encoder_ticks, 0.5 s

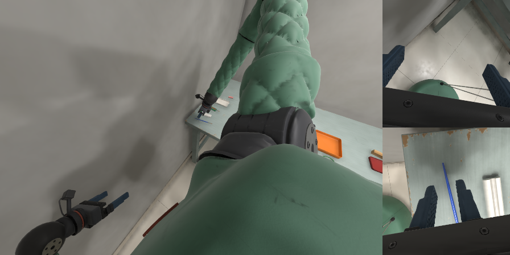R joints -39 119 -25 116 12 -8 -88, 485 -644 56, 32 7 -94, 22 -97 0, 28. L joints 2 41 -34 143 -126 69 9, 425 42 169, 16 -72 -67, -79 -50 35, 110. Torso joints 805. Camera 106 -63 758, 39 -49 -78, -78 -63 0
1606,3401,1760,3370,2187,1957,1044,28,2074,2509,1667,3676,612,2829,2146,110,805

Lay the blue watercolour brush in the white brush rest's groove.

1581,3413,1774,3362,2188,1968,1044,28,2074,2509,1667,3676,612,2829,2146,110,805
